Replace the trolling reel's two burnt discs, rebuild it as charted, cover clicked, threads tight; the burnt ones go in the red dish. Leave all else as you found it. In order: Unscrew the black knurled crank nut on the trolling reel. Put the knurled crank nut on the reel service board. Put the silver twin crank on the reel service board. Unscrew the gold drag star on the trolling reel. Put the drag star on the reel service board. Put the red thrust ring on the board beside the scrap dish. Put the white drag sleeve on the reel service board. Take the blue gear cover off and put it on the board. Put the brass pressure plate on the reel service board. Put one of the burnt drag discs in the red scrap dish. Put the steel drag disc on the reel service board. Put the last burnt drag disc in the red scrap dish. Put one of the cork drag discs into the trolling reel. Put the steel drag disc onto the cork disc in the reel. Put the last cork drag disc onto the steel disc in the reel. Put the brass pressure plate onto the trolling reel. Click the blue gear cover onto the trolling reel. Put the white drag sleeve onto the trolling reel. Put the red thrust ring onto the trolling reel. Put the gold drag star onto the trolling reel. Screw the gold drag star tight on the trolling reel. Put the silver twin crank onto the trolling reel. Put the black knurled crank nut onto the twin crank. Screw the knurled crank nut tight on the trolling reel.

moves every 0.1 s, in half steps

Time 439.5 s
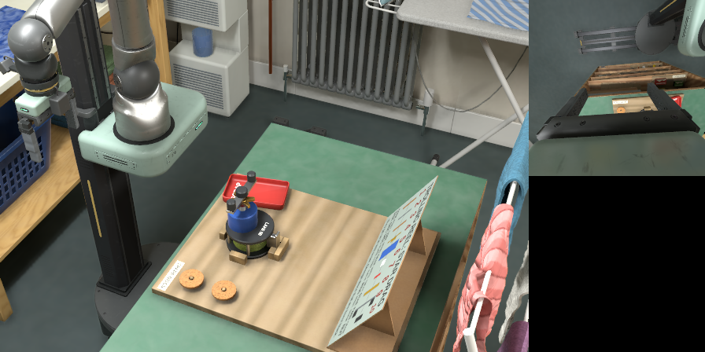C541 R394722534500600500542500591110e421655620

hold
R514500500500518500500
R536500501500548500500
R564502502500566500500
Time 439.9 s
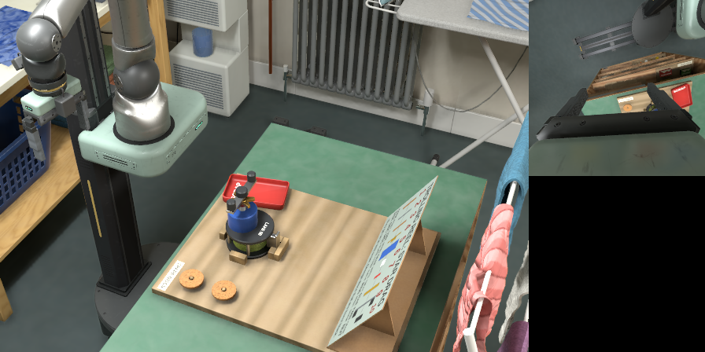C541 R399722534500600500563500578110e421655621

R586502503500570500500
R600502503500570500500
R604502503500570500500
R604502503500570500500
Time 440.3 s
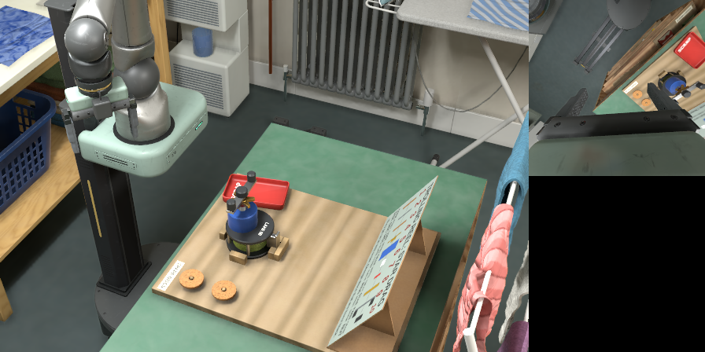C541 R422722534499600500594501535110e421654624

R602502503500570498500
R603504501500570498500
R602502503500570500500
R604502503500572500500
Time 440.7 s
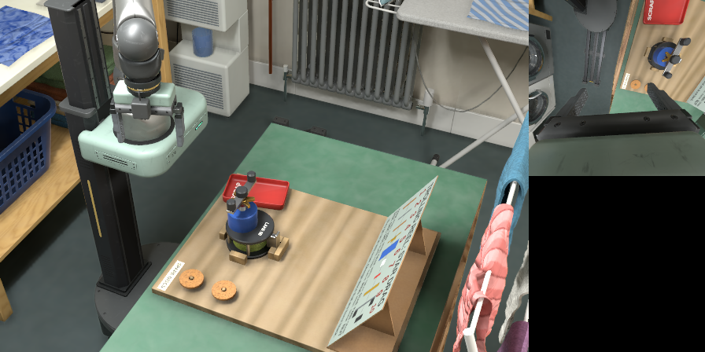C541 R444723535499600500598501482110e426655624

R604502503500572498500
R602502503500570498500
R602504503500570500500
R602504503500570500500
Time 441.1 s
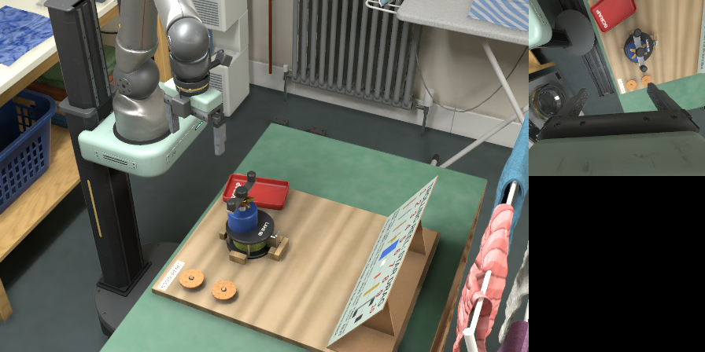C541 R468724536499600500575501434110e435656621

R600502503500570500500
R585502501498570498500
R563502500498570498500
R534500500500552500500
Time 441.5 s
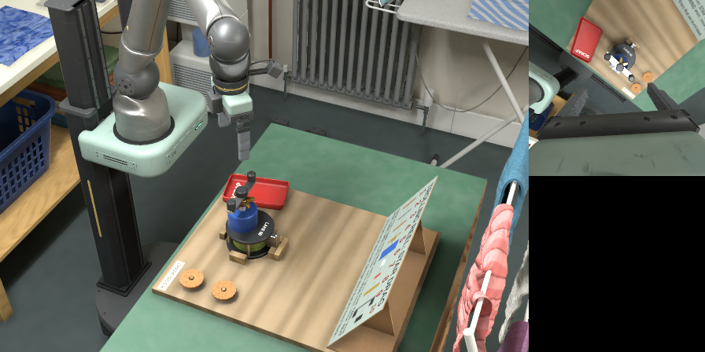C541 R484724536500600500533500405110e446660618

R512500502500522500500
R500500500
hold
hold
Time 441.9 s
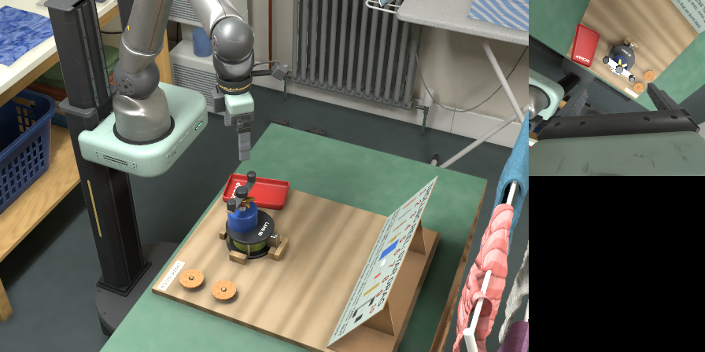C541 R485724536500600500528500404110e447660618

R502526498500530500460e518506502
R503554494500560500460
R509580491500570500460
R505592491500570500466
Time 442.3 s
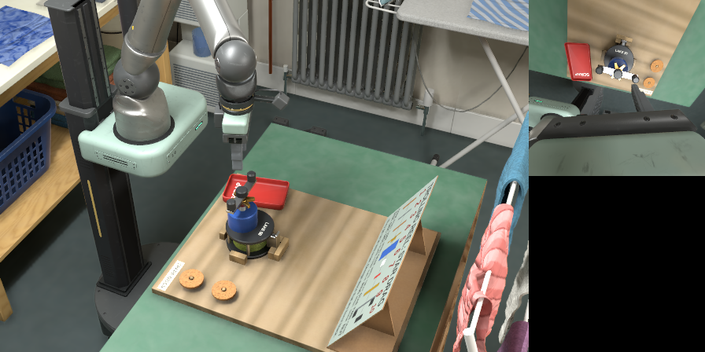C541 R486737535500600500485500401038e452662618

R505580493500570500500
R504556497500564500500
R500528500498538500500
R498508500500512500500
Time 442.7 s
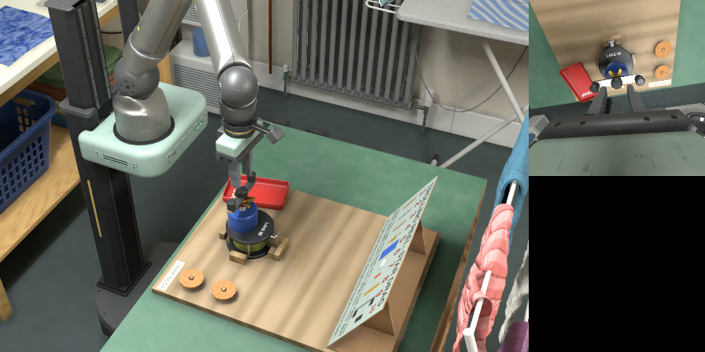C541 R486748534500600500450500414036e459665617

hold
hold
hold
hold
R502518500
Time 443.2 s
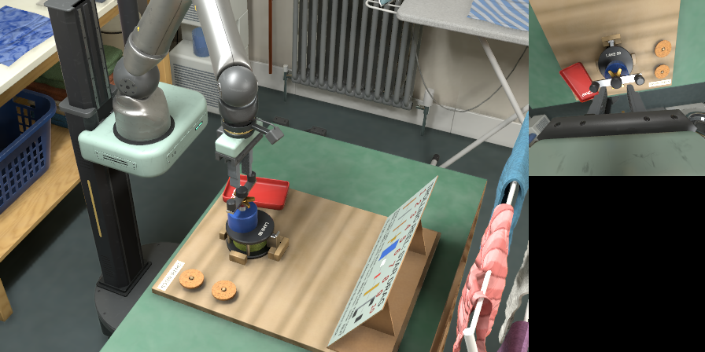C541 R486748534500600500450500414036e459665617

R502536502498500500500
R500542502
R500540502
R500528498
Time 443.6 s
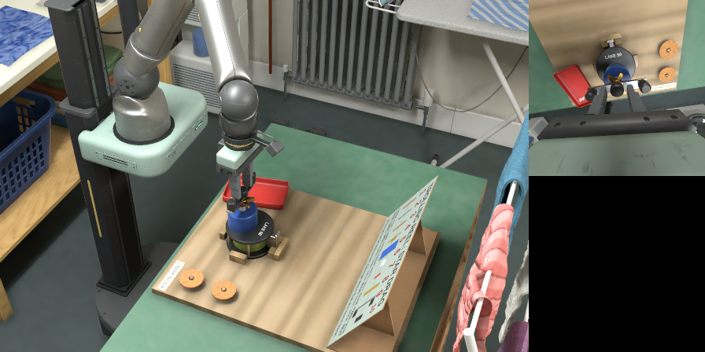C541 R486757535500600500450500414036e462667616

R500514500
hold
hold
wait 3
R500500498500500500464
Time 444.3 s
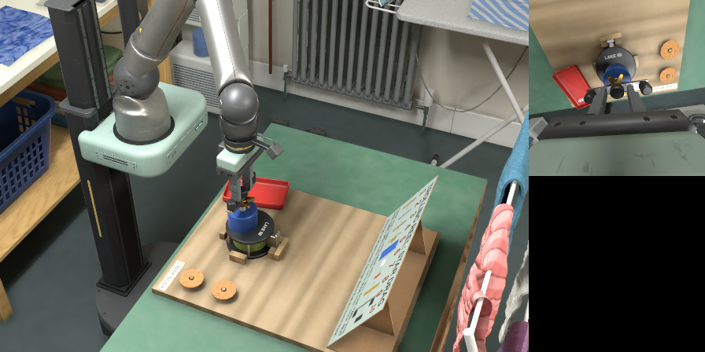C541 R486758535500600500450500414036e462667616

hold
R500500500
hold
R500500500500476500500
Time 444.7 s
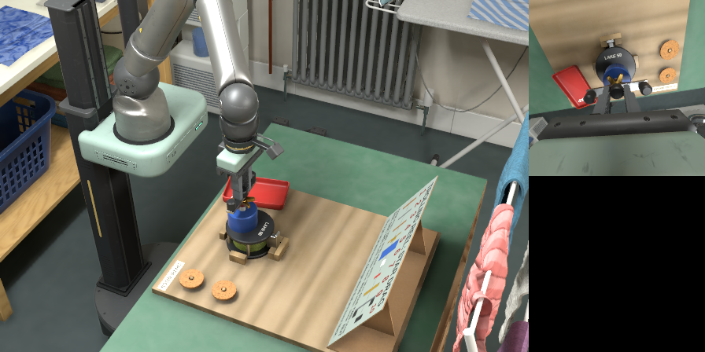C541 R486758534500600500450500414024e462667616

R500500500500432500500
R500500500500400500500
R500500500500392500500
R500500500500392500500
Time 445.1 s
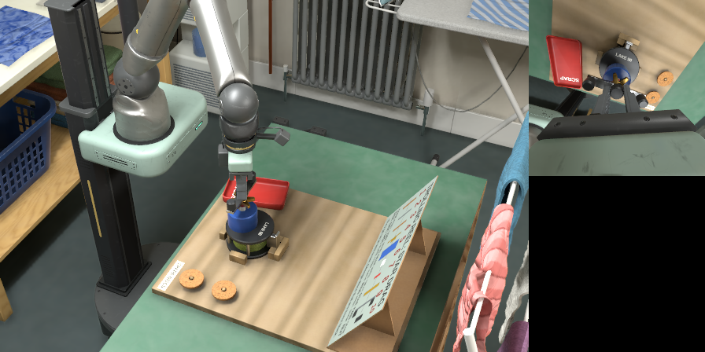C541 R486758535500600500513500401024e457665613

R500500500500390500500
R500500500500390500500
R500500500500392500500
R500500498500392500500
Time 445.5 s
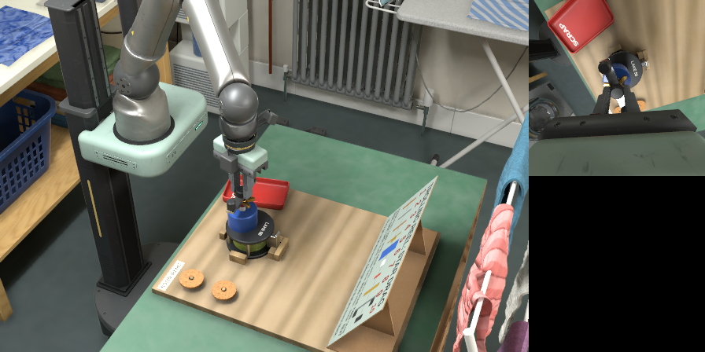C541 R486758535500600500582500443024e452664611

R500500498500390500500
R500500498500392500500
R500500498500392500500
R500500498500392500500
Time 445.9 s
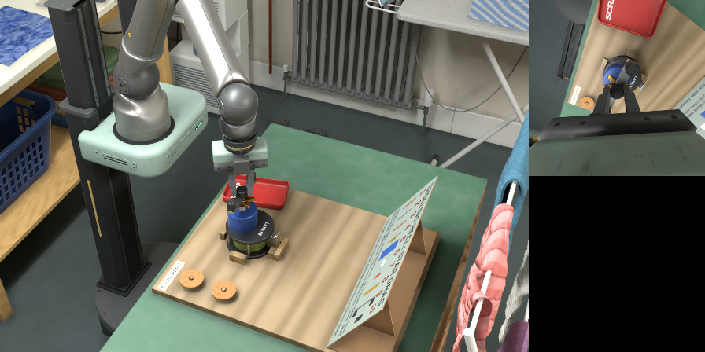C541 R486758535500600500597500522024e448663608

R500500498500392500500
R502500498500392500500
R502500498500392500500
R502500498500390500500
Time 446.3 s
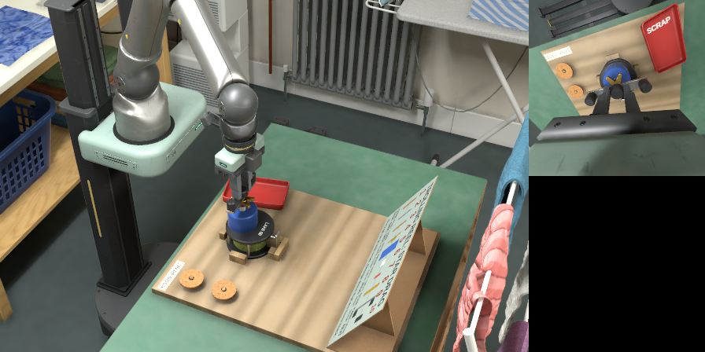C541 R486758535500600500549500587024e445663606

R502500500500390500500
R502500500500390500500
R502500500500392500500
R502500500500392500500
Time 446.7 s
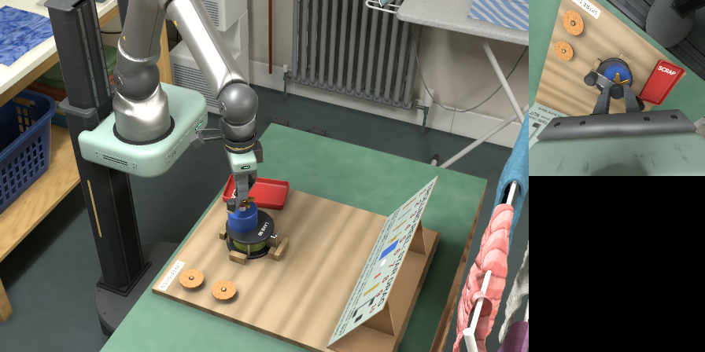C541 R486758534500600500468500595024e442663604

R502500500500392500500
R502500500500392500500
R502500500500392500500
R502500500500390500500
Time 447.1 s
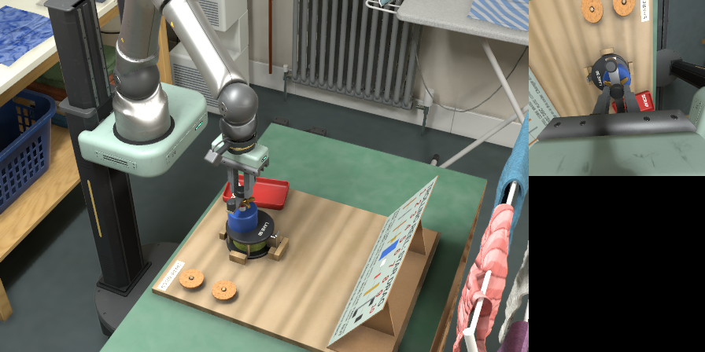C541 R486758534500600500409500541024e439663603

R502500500500390500500
R500500500500416500500
R500500500500460500500
hold
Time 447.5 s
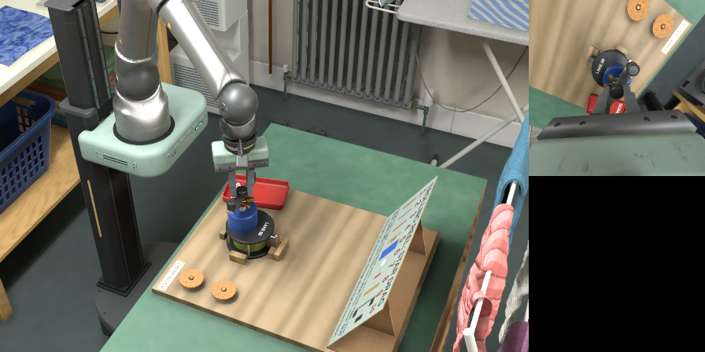C541 R486758534500600500402500482024e437663601

hold
R500500500500502500512
hold
R500500500500500500500
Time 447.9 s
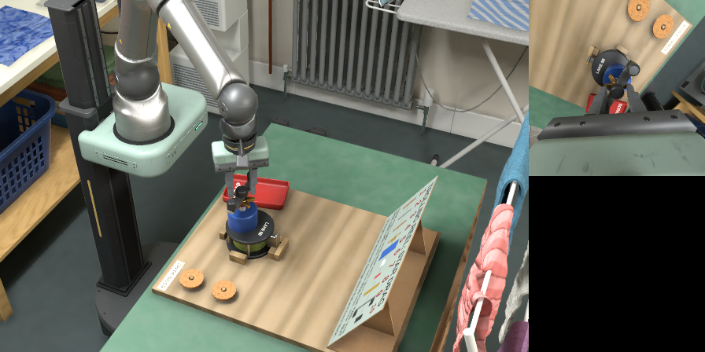C541 R486758534500600500402500482036e437663601

hold
R500500500500508500500
R500500500500546500500
R500500500500588500500
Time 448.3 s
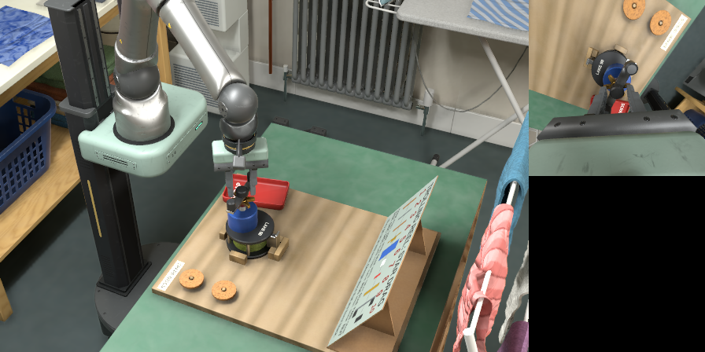C541 R486758534500600500400500497036e438663602

R500500500500606500500
R500500500500608500500
R500500500500608500500
R500500500500610500500
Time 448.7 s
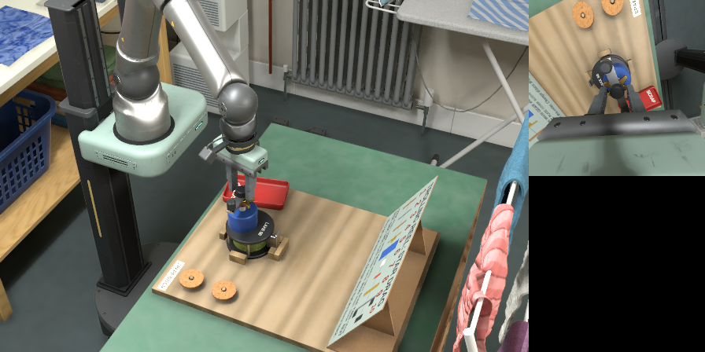C541 R486758534500600500430500571036e440663604

R500500500502610500500
R500500500502610500500
R500500500500608500500
R500500502500608500500
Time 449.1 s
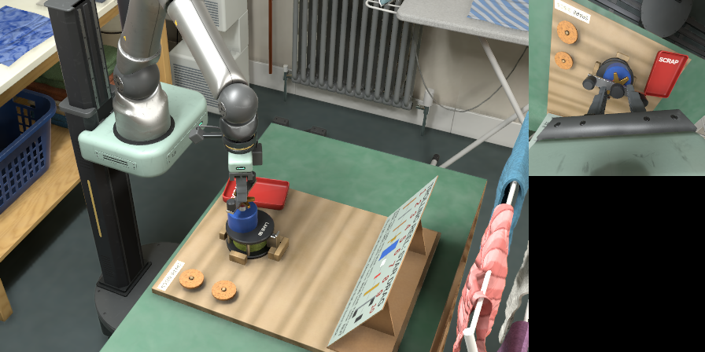C541 R486758534500600500506500600036e443663605

R500500500500610500500
R500500500500610500500
R500500500500610500500e521502513
R500500500500608500500
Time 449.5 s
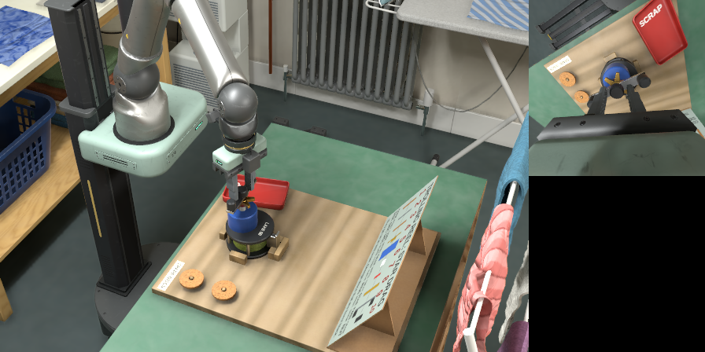C541 R486758534500600500579500561036e447663608

R502500500500608500500
R500500500502608500500
R500500500502608500500
R500500500500610500500
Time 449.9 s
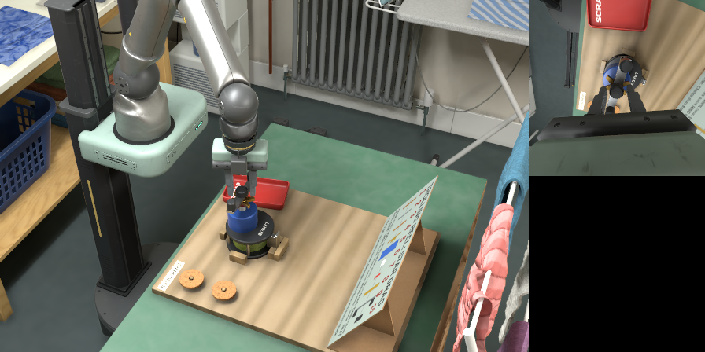C541 R486758534500600500599500483036e450664609

R500500500500610500500
R500500500500608500500
R500502500500608500500
R500500500500602500500
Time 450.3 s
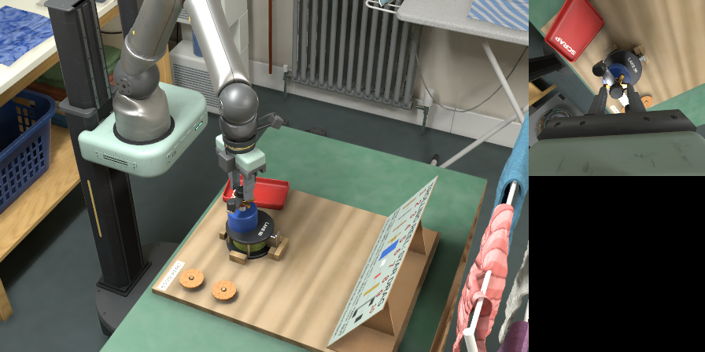C541 R486758535500600500553500415036e454665612

R500500500500562500500
R500500500500520500500
hold
R500500500500500500464
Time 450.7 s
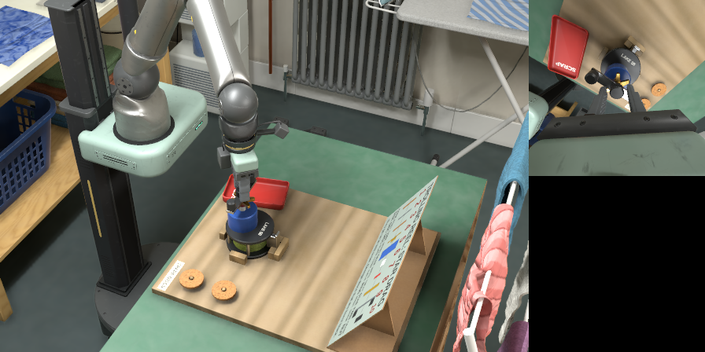C541 R486758535500600500528500404036e456665613

R500500500
hold
hold
R500500500500492500500
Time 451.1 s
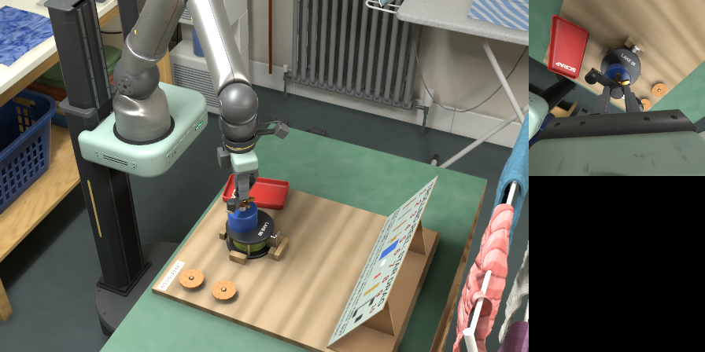C541 R486758535500600500528500404024e456665613

R500500500500454500500
R500500500500412500500
R500500500500394500500
R500500500500392500500
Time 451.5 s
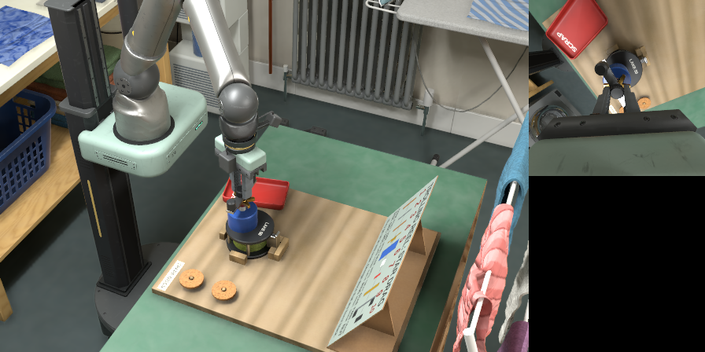C541 R486758535500600500574500433024e453664611

R500500498500390500500
R500500498500390500500
R500500498500392500500
R500500498500392500500
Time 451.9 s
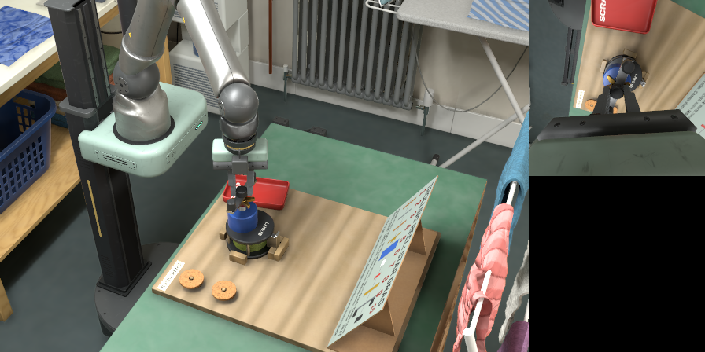C541 R486758535500600500599500511024e449663609

R500500498500390500500
R500500498500390500500
R502500498500392498500
R502500500500392498500
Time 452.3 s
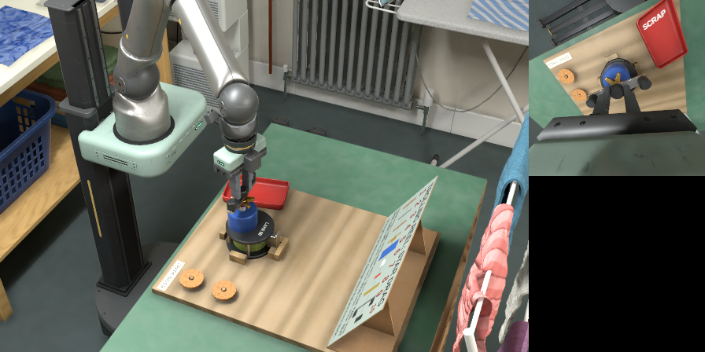C541 R486758535500600500559500581024e445663607

R502500500500390498500
R502500500500390498500
R502500500500390498500
R502500500500390500500
